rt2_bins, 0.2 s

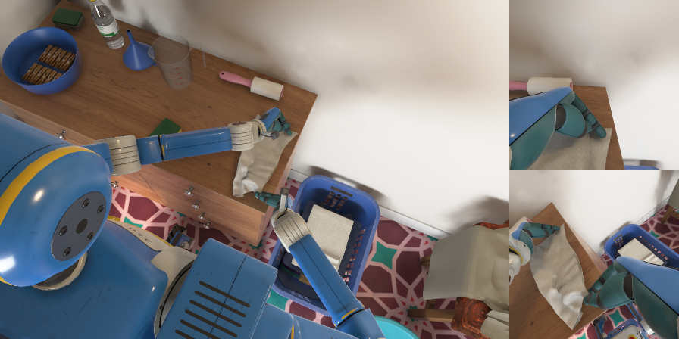R 391 -163 838, 16 87 -47, 53 -48 -70, 0, tips 15 39 126, 16 53 126, 6 45 63. L 641 -155 809, 24 -66 -71, -94 -34 0, 0, tips 12 -61 115, 22 -25 113, 6 -47 62. Base. Camera 104 -253 1791, 34 14 -93, 41 -91 2

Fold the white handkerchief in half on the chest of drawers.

0 127 127 128 128 128 128 255 128 128 128 128 128 128 128 128 128 128 128 128 128 128 128 255 128 128 128 128 128 128 128 128 128 128 128 128
